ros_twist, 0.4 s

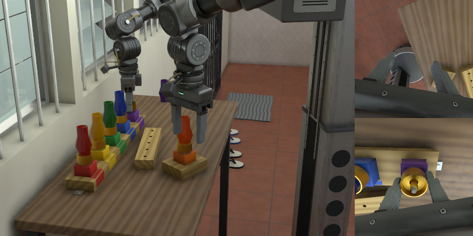R 526 -241 886, 0 0 -100, -10 -99 0, 44. L 409 369 1031, 0 0 -100, 60 -80 0, 67. Base. Camera 579 1465 1511, -12 -92 -37, -99 13 -1

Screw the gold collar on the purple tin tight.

right_twist: {linear: {x: 0.000, y: 0.001, z: 0.000}, angular: {x: 0.01, y: 0.00, z: 1.81}}
right_gripper: {position: 0.055}
left_twist: {linear: {x: 0.000, y: 0.000, z: 0.000}, angular: {x: 0.00, y: 0.00, z: 0.00}}
left_gripper: {position: 0.067}
cmd_vel: {linear: {x: 0.000, y: 0.000}, angular: {z: 0.000}}
